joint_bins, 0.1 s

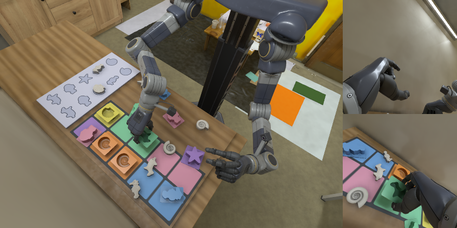R joints 11 65 -65 75 34 -83 55, 598 -13 87, -8 7 -99, 100 -3 -8, 34, tips 15 12 124, 15 79 125, 6 45 63, -10 42 56, -22 42 51. L joints 50 27 -28 79 125 -59 -39, 567 245 247, 38 -92 0, -66 -27 -70, 45, tips 15 -6 124, 15 -88 125, 6 -43 74, -10 -40 66, -21 -40 59. Torso joints 592. Base. Camera 812 249 783, -45 -30 -84, -63 78 6

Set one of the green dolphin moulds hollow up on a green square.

129 124 122 129 119 132 128 51 128 128 128 128 128 128 128 128 128 128 128 128 128 128 128 128 128 128 128 128 128 128 121 128 128 128 128 128 128 128 128 128 128 128 128 128 128 128 128 128 128 128
